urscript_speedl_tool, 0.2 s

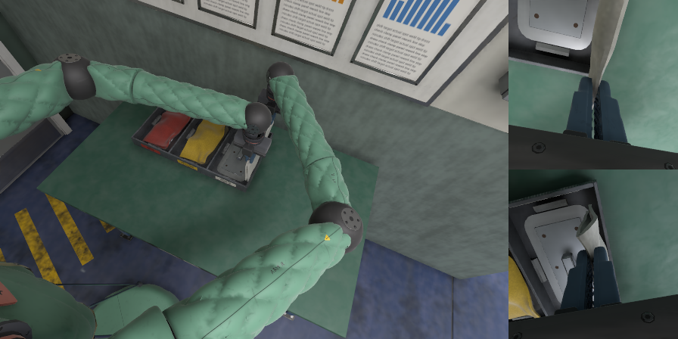R 136 755 670, -1 100 -1, 92 0 -39, 4. L 59 758 489, 0 100 0, 92 0 -40, 5. Base. Camera 1735, 8 86 51, 100 -10 0

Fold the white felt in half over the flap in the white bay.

speedl(in_tool([0.016, -0.038, 0.146, -0.08, -0.01, 0.02]), a=5) # right
rq_move(253) # right
speedl(in_tool([0.013, -0.036, 0.145, -0.09, -0.02, 0.00]), a=5) # left
rq_move(255) # left
set_base([0.000, 0.000, 0.00])
